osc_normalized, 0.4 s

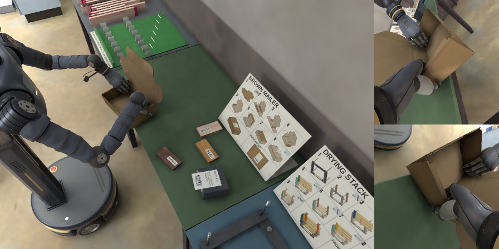R 575 -131 825, 55 -13 -82, -31 88 -35, 4, tips 17 42 123, 20 62 124, 4 59 124, -13 59 122, -27 61 109. L 507 115 822, 36 8 -93, -28 96 -3, 4, tips 16 -45 121, 21 -63 124, 5 -65 124, -12 -66 121, -27 -67 109. Base. Camera 301 -1047 1933, 29 54 -79, 88 -48 0

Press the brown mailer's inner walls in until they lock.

[0.135, -0.077, 0.020, 0.116, -0.065, -0.134, 1.00, -0.022, -0.111, 0.073, 0.001, 0.064, 0.025, -0.005, 0.030, 0.014, 0.000, 0.000, 0.000, 0.000, 0.000, 0.000, 0.232, -0.073, 0.002, 0.030, -0.081, -0.076, 1.00, -0.015, 0.116, 0.067, 0.004, -0.066, 0.027, -0.005, -0.035, 0.017, 0.000, -0.020, 0.010, -0.002, -0.008, 0.001, 0.000, 0.000, 0.000]
